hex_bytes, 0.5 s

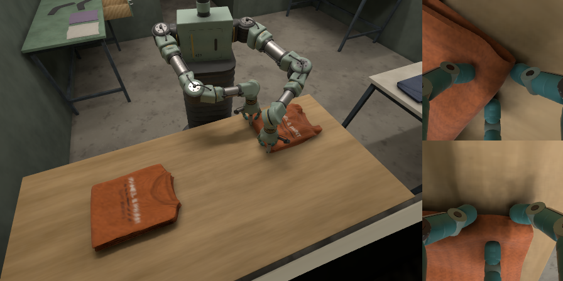R 212 871 820, 13 99 5, 14 -7 99, 39, tips 0 -26 147, 24 14 147, -25 15 147. L 276 872 627, 13 99 5, -14 7 -99, 39, tips 0 28 146, 24 -14 147, -23 -14 147. Base. Camera 893, -2 79 61, 100 2 0

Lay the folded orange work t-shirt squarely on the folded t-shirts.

8087F981C7FB7F97FFDB08008858027A57CD8028547C87F77FF805818800800800D8C8007988037A88347FC863839802800800800
